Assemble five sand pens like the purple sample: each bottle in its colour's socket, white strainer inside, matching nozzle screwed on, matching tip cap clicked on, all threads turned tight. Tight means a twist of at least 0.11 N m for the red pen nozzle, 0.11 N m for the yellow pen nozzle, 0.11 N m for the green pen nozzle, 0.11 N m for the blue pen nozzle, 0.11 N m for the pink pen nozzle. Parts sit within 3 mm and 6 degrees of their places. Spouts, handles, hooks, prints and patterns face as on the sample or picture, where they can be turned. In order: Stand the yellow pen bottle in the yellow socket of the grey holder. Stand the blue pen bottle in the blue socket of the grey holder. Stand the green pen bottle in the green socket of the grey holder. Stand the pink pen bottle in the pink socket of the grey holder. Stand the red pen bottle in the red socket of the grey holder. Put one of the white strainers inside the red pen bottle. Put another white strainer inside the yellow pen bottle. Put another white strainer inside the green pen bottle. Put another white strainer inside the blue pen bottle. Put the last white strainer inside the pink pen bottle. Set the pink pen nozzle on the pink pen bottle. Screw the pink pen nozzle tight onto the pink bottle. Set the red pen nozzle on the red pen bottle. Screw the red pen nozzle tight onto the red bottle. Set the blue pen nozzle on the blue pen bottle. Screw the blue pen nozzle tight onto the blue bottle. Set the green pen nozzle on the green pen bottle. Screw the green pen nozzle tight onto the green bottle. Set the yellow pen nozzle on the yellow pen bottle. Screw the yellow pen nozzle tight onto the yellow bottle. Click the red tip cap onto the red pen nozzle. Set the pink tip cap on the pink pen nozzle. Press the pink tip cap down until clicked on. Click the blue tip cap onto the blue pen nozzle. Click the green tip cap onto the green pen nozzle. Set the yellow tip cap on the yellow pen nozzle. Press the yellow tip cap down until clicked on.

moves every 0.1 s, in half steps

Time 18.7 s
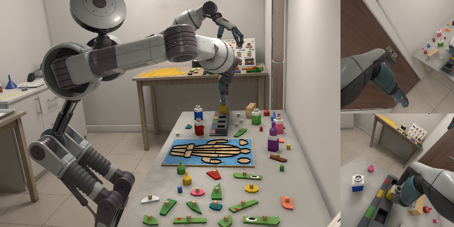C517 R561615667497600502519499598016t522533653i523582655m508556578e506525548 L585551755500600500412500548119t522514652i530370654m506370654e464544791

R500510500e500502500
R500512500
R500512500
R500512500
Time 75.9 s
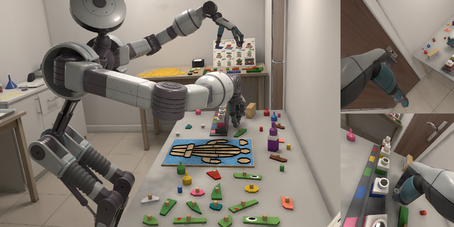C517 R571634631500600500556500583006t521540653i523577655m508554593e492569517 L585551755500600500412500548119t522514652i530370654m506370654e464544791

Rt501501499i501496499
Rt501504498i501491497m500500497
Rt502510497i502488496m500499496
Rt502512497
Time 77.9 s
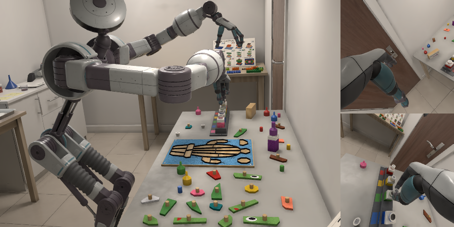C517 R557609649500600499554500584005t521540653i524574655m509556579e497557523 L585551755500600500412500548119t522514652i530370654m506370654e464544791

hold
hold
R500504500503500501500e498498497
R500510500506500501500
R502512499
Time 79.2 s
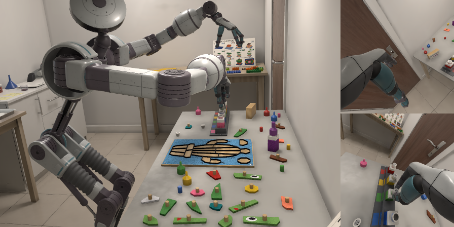C517 R557614649500600502554499584005t521540653i524574655m509556579e496560522 L585551755500600500412500548119t522514652i530370654m506370654e464544791

hold
R500502500
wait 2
R500500500500502500500t501506498i501494498
R500500500500504500500t500499500i500499500
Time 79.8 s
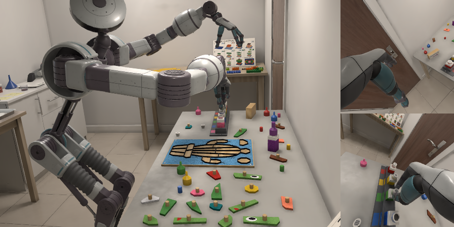C517 R557614650500600502554499584005t521540653i524574655m509556579e496560522 L585551755500600500412500548119t522514652i530370654m506370654e464544791

Ri500501500
hold
Rt501500500i500501500
R500496500t501499500i500501500
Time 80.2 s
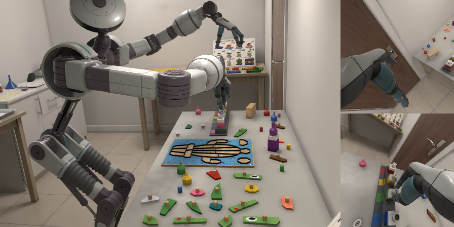C517 R557614650500600502556499583008t521538653i524576655m509556579e496560522 L585551755500600500412500548119t522514652i530370654m506370654e464544791

R499480498500498500500t500495500i499505500m500500501
R493462497500494500500t500491500i499510499m500501504
R477460489500482500500t500494500i499507499m500499508
R460472480500468500500t500498500m500496507e486488473
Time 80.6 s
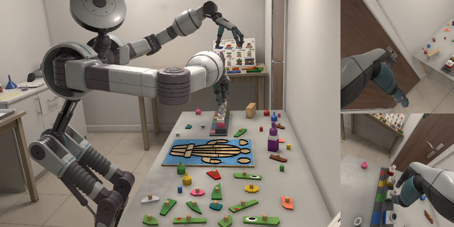C517 R556609649500600502553498585017t521532653i523583655m509556582e496557521 L585551755500600500412500548119t522514652i530370654m506370654e464544791

R447494471500450500500m500499507e481504469
R441510468500438500500m500500506
R438522468498430501500
R439526469498430501500
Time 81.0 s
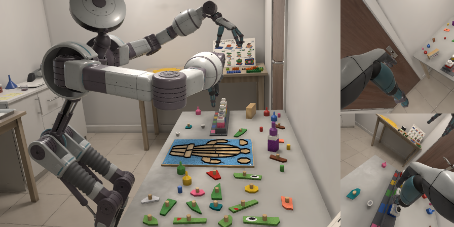C517 R544609643501600501514499599018t521531653i523585654m509554591e492561515 L585551755500600500412500548119t522514652i530370654m506370654e464544791

R440530471498428501500m500500502
R444538474498430501500m500500501e500532507
R450548477497430502500
R461558482497436502500
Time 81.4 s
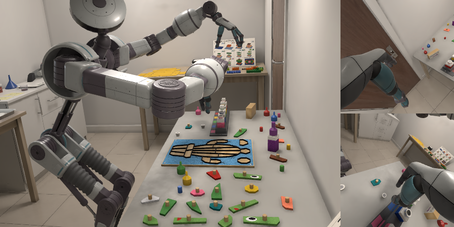C517 R533616637501600501467500594018t521532653i523585654m509554593e491568516 L585551755500600500412500548119t522514652i530370654m506370654e464544791

R478558490498454501500
R491550496498476501500
R496532498498490501500
hold
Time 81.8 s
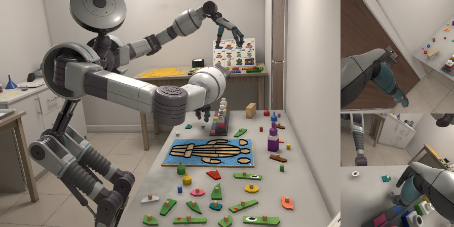C517 R530626636500600500447500585018t521532653i523585654m509554593e492574519 L585551755500600500412500548119t522514652i530370654m506370654e464544791

hold
hold
R499516503e501500502
R499532503
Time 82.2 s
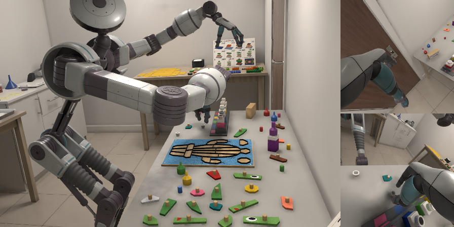C517 R530628636500600500447500585018t521532653i523585654m509554593e492574519 L585551755500600500412500548119t522514652i530370654m506370654e464544791

R501540502
R502534499
R500520500
hold
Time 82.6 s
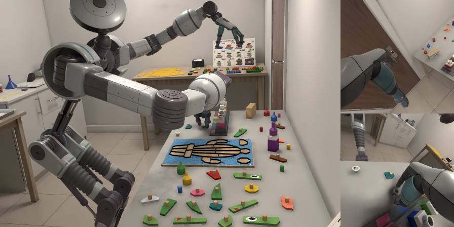C517 R530633636500600500447500585018t521532653i523585654m509554593e491577520 L585551755500600500412500548119t522514652i530370654m506370654e464544791

R500500500
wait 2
R500502500t500504500i500498500
Rt500507500i500495501
R500502500t500510500i501491501
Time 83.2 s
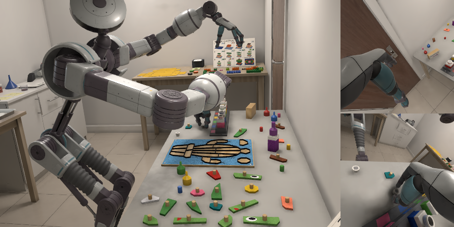C517 R530634636500600500447500585014t521535653i523583655m509554593e491578520 L585551755500600500412500548119t522514652i530370654m506370654e464544791

Rt500510500i501489500
Rt500504500i501494500
Rt500501499i500496499
Rt501505498i501492498m500500498
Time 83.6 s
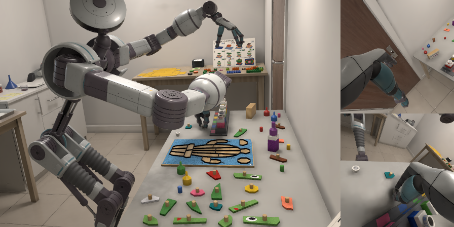C517 R530634636500600500447500585005t521540654i523577656m509554593e491578520 L585551755500600500412500548119t522514652i530370654m506370654e464544791

Rt501510496i502488496m500499496
Rt501512496i502488496
R500496500t501513496i502488496m500500496
R503478498t502513497m500500496
